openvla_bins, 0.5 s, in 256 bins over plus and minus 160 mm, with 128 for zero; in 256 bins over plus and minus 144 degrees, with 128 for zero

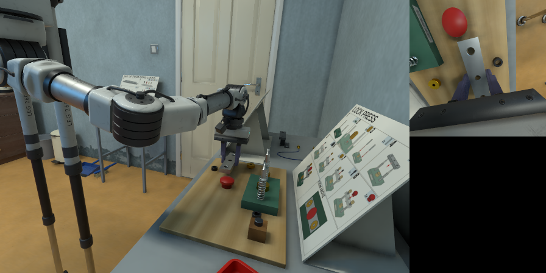R 88 83 757, -3 96 29, -94 -13 31, 36. Base. Camera 352, 4 -95 -29

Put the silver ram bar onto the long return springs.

152 82 55 128 128 128 60 128 128 128
